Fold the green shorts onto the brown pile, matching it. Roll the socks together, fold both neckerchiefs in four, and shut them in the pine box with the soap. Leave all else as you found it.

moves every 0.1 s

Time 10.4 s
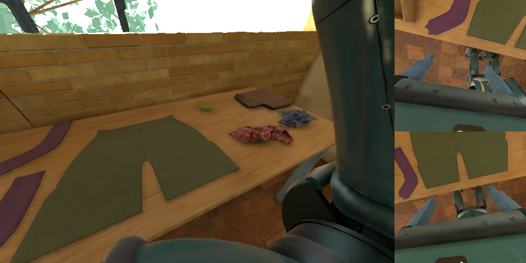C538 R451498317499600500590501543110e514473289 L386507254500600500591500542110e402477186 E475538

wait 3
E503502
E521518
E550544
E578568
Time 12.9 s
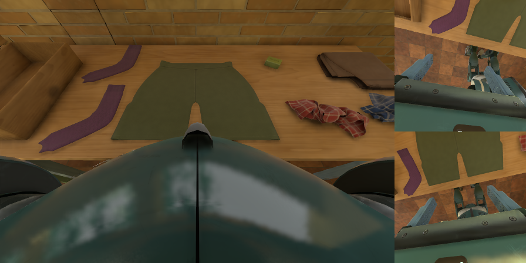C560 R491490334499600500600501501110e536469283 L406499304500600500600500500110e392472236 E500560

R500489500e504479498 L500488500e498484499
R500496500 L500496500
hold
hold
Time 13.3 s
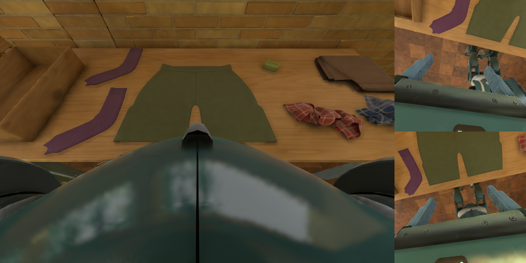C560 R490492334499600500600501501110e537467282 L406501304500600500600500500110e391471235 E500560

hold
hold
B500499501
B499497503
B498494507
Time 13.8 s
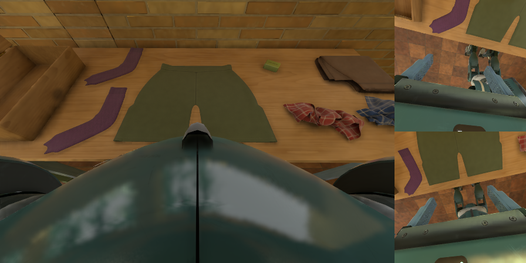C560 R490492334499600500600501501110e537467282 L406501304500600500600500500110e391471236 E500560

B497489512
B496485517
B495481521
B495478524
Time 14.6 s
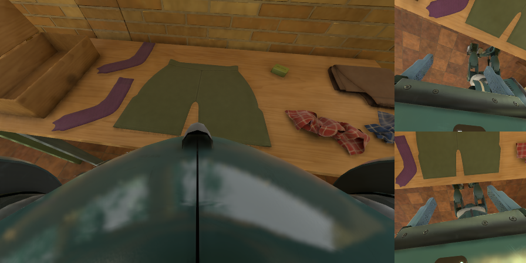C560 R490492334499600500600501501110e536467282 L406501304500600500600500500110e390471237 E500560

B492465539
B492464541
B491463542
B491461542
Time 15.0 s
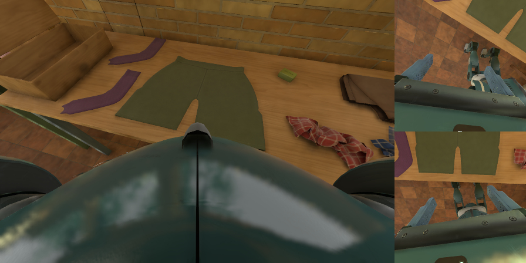C560 R490492334499600500600501501110e535467282 L406501304500600500600500500110e390471238 E500560

B491461543
B491460544
B492461543
B492462542
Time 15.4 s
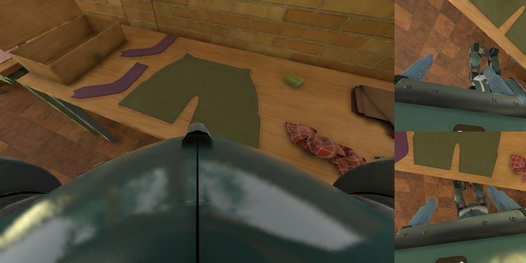C560 R490492334499600500600501501110e535467282 L406501304500600500600500500110e390471238 E500560

B492463541
B491464540
B492466538
B493468536
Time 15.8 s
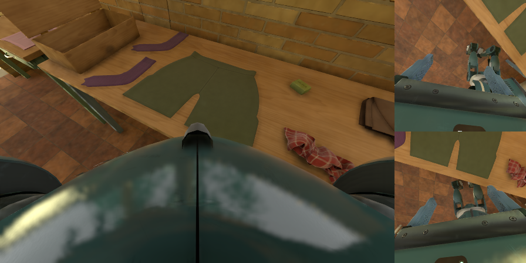C560 R490492334499600500600501501110e535467282 L406501304500600500600500500110e390471238 E500560

B493470533
B493473529
B494476526
B495479523
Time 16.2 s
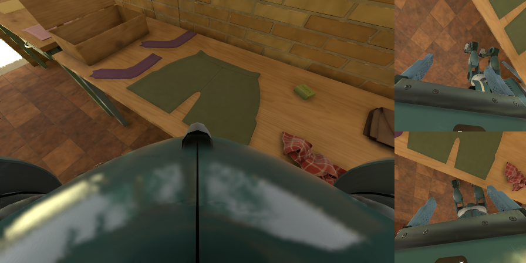C560 R490492334499600500600501501110e536467282 L406501304500600500600500500110e390471237 E500560

B496483519
B497487515
B498491511
B498494507
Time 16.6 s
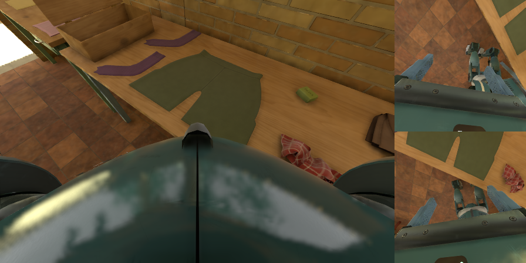C560 R490492334499600500600501501110e536467282 L406501304500600500600500500110e391471236 E500560

hold
hold
hold
hold
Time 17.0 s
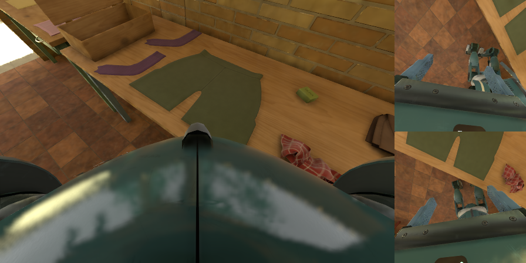C560 R490492334499600500600501501110e537467282 L406501304500600500600500500110e392471235 E500560

hold
hold
E489496
E464486
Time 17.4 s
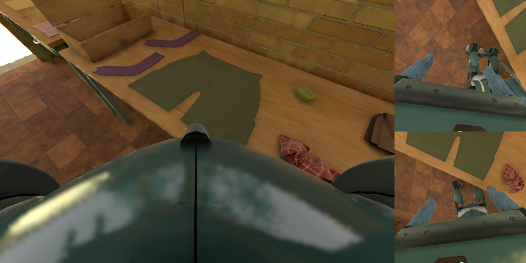C560 R488492334499600500600501503110e536467283 L404501302500600500600500502110e392471233 E499559

E432473
E408463
E401460
E416466
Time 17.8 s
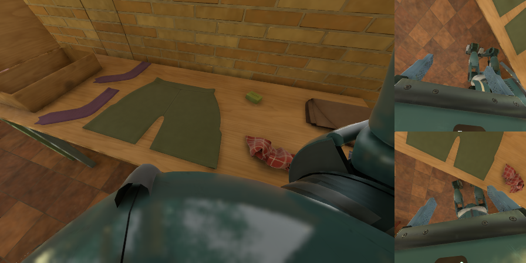C551 R454494322499600500592501538110e517469291 L387503262500600500592500538110e400473193 E478551

E446479
hold
hold
hold
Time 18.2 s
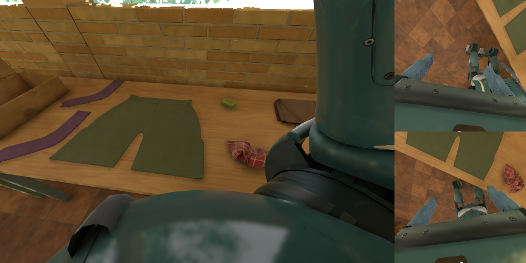C548 R443495315499600500586501551110e509470293 L385504247500600500586500550110e407474180 E470548

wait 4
R499501500
R496504501498501502500
R493507503496503503500
R489510505494504505500
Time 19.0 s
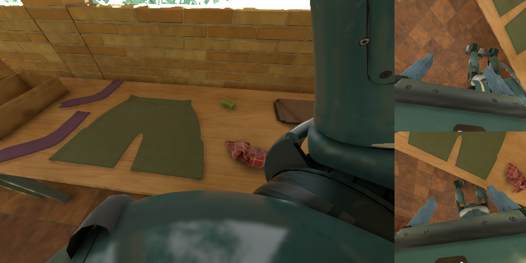C548 R442496315497600497587504549110e509471294 L384504247500600500586500550110e407474180 E470548

R485514505493506506500
R482517505491508508500e502508519
R479518505488509509500e503511524
R477520506485511510500e502514527
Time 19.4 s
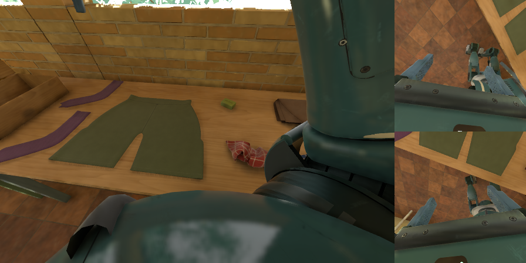C548 R434503317485598484591520537110e509474302 L384504247500600500586500550110e407474180 E470548

R474522506483514510500e503516528
R472522506480517511500e504519529
R470520508477519511500e505523531
R470520510474522510500e506527533
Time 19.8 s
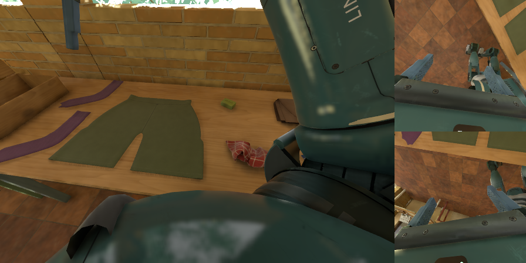C548 R422512320465586463591540506110e510482314 L384504246500600500586500550110e407474180 E470548

R470519512471525509500e508530534
R471517516467527508500e510534534
R473515522464529507500e512538533
R475516529461531506500e515542532
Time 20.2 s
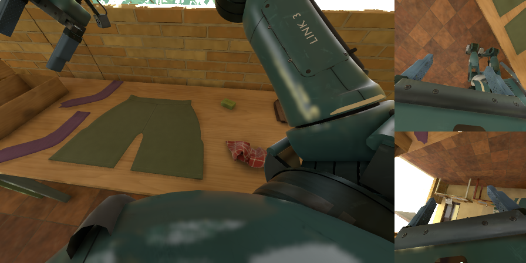C548 R410519327438557447578539451110e514497329 L385504247500600500586500550110e407474180 E470548

R480517537458532504500e518545529
R485519545454533503500e521548526
R491523555451535502500e523551523
R498524563448536502500e525550519
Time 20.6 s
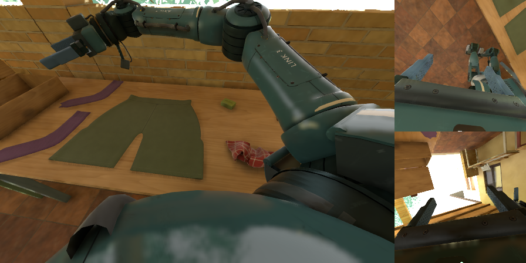C548 R403527346411521459540491409110e521517340 L384504246500600500586500550110e407474180 E470548

R505519566448535503500e524545514
R510509565450534505500e523536509
R514500562452532507500e522527505
R519495559453531509500
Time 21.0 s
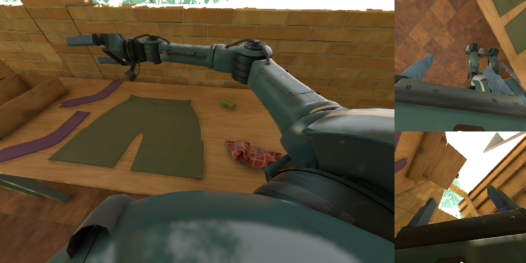C548 R407532374400498501501426432110e531533345 L385504246500600500586500550110e407474180 E470548

R525496558454530511500
R530501555455529511500
R534507551456528512500e512514501
R536510547458528512500e510511500
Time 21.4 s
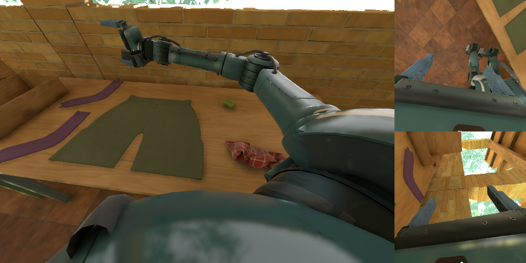C548 R419532398411498545500400496110e538539345 L384504246500600500586500550110e407474180 E470548

R537513543461528513500e505509500
R536513537463528513500
R536515532464528514500
R535517526466528514500
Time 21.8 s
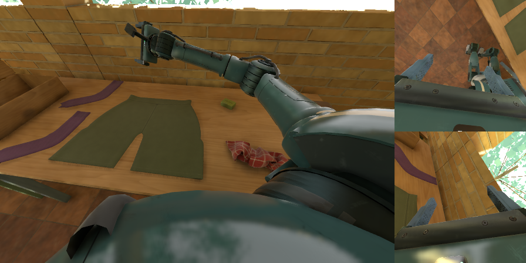C548 R435538414434517573528415545110e539543345 L385504247500600500586500550110e407474180 E470548

R535520520468528513500e496502499
R535523513470527512500e496500500
R536527507471527512500
R538534502471528512500
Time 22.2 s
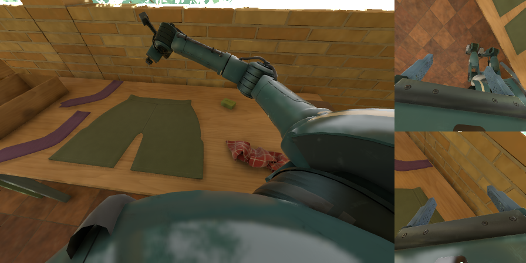C548 R450548420459544580563450559110e538544345 L384503246500600500586500550110e407474180 E470548

R539540498471529512500
R537543495473528511500
R534543492477526509500e504508499
R532540490480524507500e506507499
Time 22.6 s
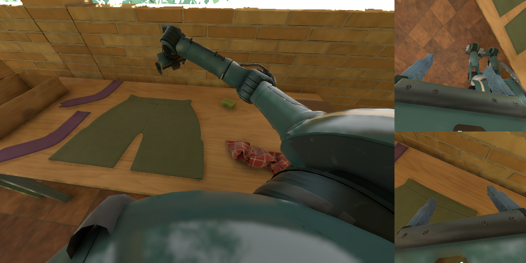C548 R465566418481569569590483541110e539548344 L385504247500600500586500550110e407474180 E470548

R529535489483522506500e507507499
R525531489485519505500
R522527490487517504500
R519522491490514503500
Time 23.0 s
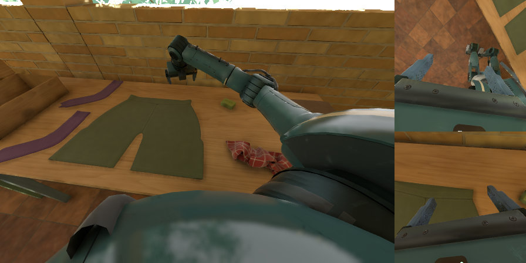C548 R477580414494583555599497515110e542552344 L384504246500600500586500550110e407474180 E470548

R515517491492511501500
R510512493494509501500
R506508495496506501500
R503505498498503500500
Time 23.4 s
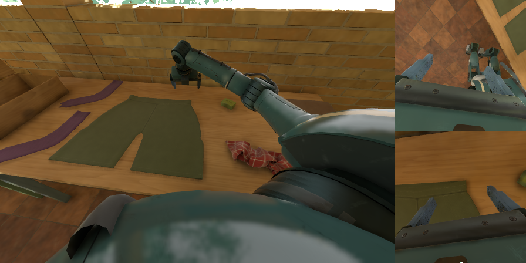C548 R482586411499588548600500501110e543554343 L384504247500600500586500550110e407474180 E470548

hold
R500500500
hold
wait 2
L499501499
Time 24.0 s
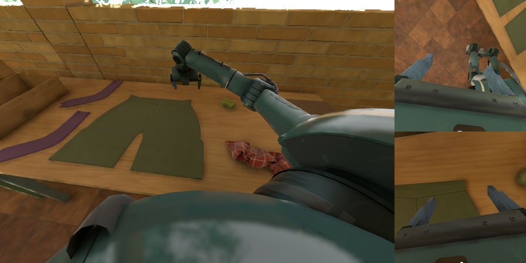C548 R482586411500588547600500501110e543554343 L384504246500600500586500550110e407474180 E470548

L497502496501499499500
L495505492502498499500
L493508489502497498500
L492510487503496498500
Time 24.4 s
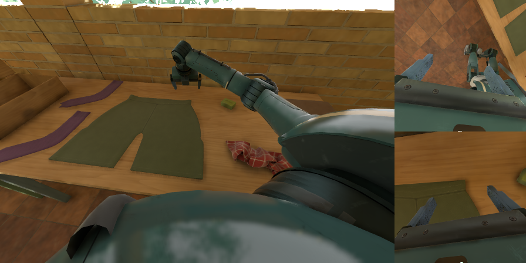C548 R482586411500588547600500501110e543554343 L382506243502600502585497553110e405477176 E470548

L490513486504496497500e488520482
L490517485504496496500e485525481
L490521485504496496500e484528481
L490525487505496496500e484532481
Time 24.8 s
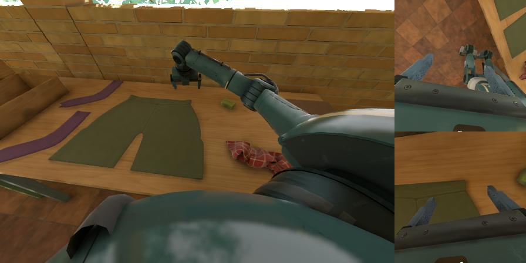C548 R482586411500588547600500501110e543554343 L378514237507599509581489558110e400487168 E470548

L492528491505497495500e481537484
L495531495505498494500e479541488
L497533501505499494500e478544492
L500534508505501495500e477545498
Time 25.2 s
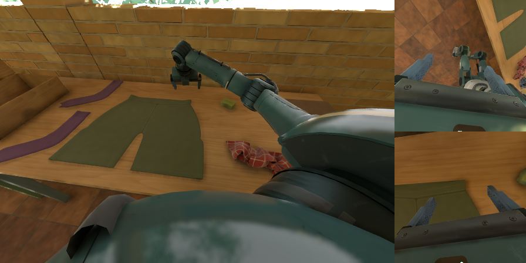C548 R482586411500588547600500501110e543554343 L376528236515597518578477558110e391505162 E470548

L504534515505503495500e476546505
L507532522505504494500e475547512
L509531528505505494500e474547520
L511529535505505494500e474542527
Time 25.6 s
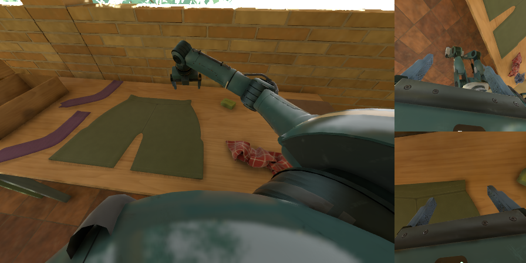C548 R482586411500588547600500501110e543554343 L379541246525594524579466551110e380525167 E470548

L514526542504506493500e477537536
Re500500500 L518524546502507493500e478531544
L521522549500508494500e480524550
L524518550499508496500e484515553
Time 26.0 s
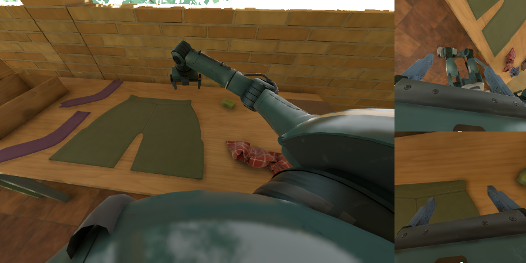C548 R482586411500588547600500501110e543554343 L387551266536591522581458542110e371538186 E470548

L527516549498508498500e488508552
Re500497501 L530513545497508501500e493500552
L531511542496508504500e496495553
L531510538496508506500e500489551
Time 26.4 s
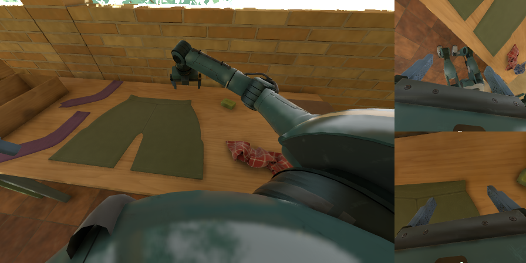C548 R482586411500588547600500501110e543554343 L400557285535593513586462534110e367539209 E470548

L530509534496507508500e502484546
Re500501500 L528508530496506509500e506481542
L524507525497506510500e508479538
L520505521497505511500e510480535
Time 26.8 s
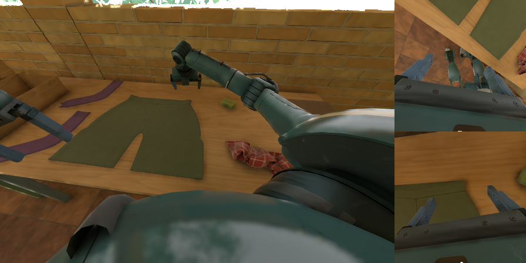C548 R482586411500588547600500501110e543554343 L411560297523597504594477527110e369532228 E470548

L517505518498504512500e511478530
L514505515498503511500e511480525
L511503512499503510500e510481519
L508503510499502509500e509486516
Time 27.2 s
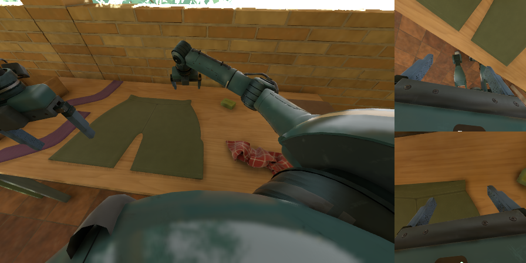C548 R482586411500588547600500501110e543554343 L417562304507600501597493523110e374523240 E470548

L505502508499501507500e508489513
L503502505500501505500e506491508
L501500503500501503500e503493503
L501500501
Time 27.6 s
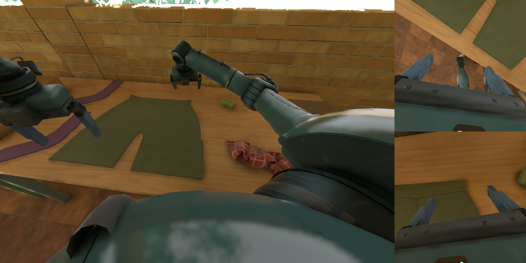C548 R482586411500588547600500501110e543554343 L418562306500600500598500522110e376519244 E470548

hold
hold
hold
R500501501500500500497 L508501501500501500497
L518502502500502500492
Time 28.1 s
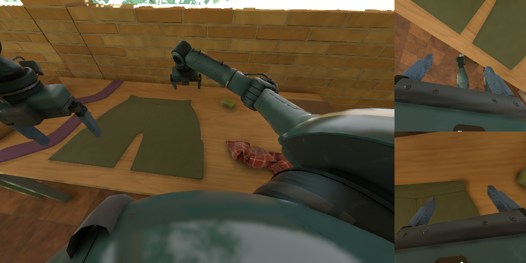C548 R482586411500588547600500501110e543554343 L419563306500600500598500521107e377519245 E470548

R500503503499500501492 L530504503500503501500
R499505504499500501487 L539506504500504501492
R499507504 L546509505500506501500
R499507505500501501493 L549512506500506501493
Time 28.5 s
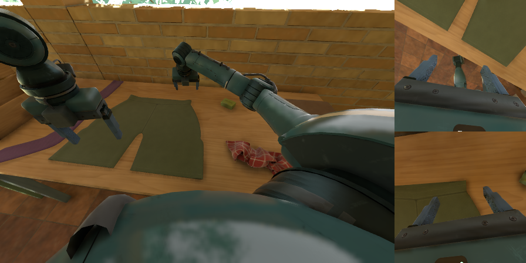C548 R482588412499589546600501501094e542554343 L435565307499600500599501515094e383518254 E470548

R500508505499501501500 L550515505501506501500e525500530
R500509505499500501492 L548518504501507500492e527502529
R499511504 L545520504500507500500e527505527
R499511504500501501493 L544522504500506500493e530507527
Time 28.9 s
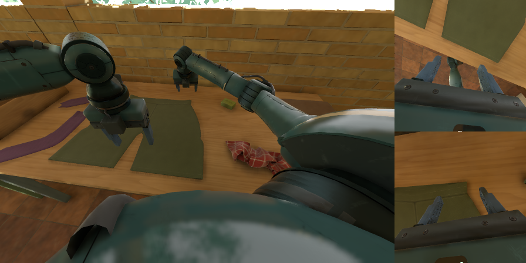C548 R481592414498589545600502500079e541555343 L455573310497600500600503505079e394519267 E470548

R500512504499501501500 L542523503500506501500
R500512504499500501492 L540525502500507501492
R500513504 L538526501500506500500
R500513504500501501493 L536527500500506501493
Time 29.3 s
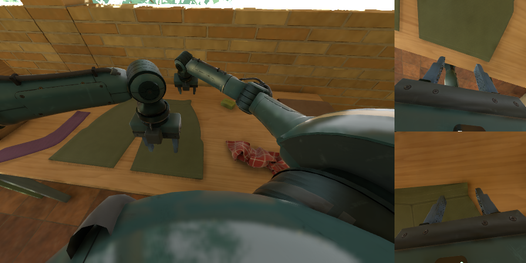C548 R481598416497590544600503499064e539557342 L473583311496600500600504496064e407524277 E470548

R500513504 L534528500501507501500
R500514504500500501495 L532529499501506501495
R500515503499500501500 L530531499500504500500
R500515503 L528534498500502500500
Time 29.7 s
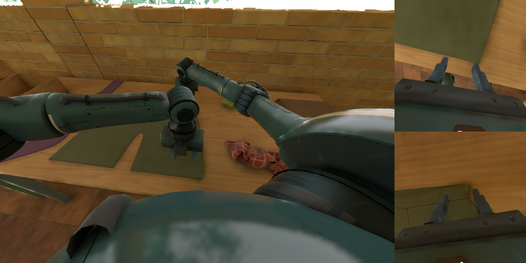C548 R481604418496590544600505498052e538559342 L487596310494600501599506488052e420531283 E470548

R500515503 L523535498e522517507
R500514503500500500496e498503498 L518532498500501500496e518515505
R500511502 L513525499e514513503
R500507501 L509518499501500499500
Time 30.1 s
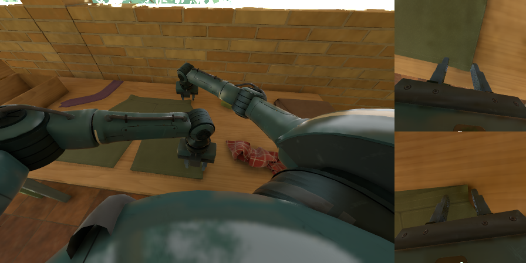C548 R481609419496590543600505498048e536560341 L495609310494600500599506486048e429537286 E470548

R500504500 L504509500
L502503500
hold
L500500500
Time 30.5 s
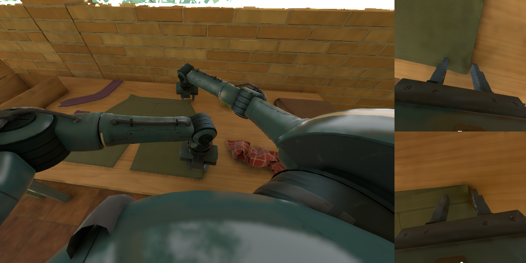C548 R481610419496590543600505498048e536560341 L496611310495600501599505487048e430538286 E470548

hold
R500502500 L499501500
R501504500 L499504499
R501505500 L498505499
R501504500 L498505499
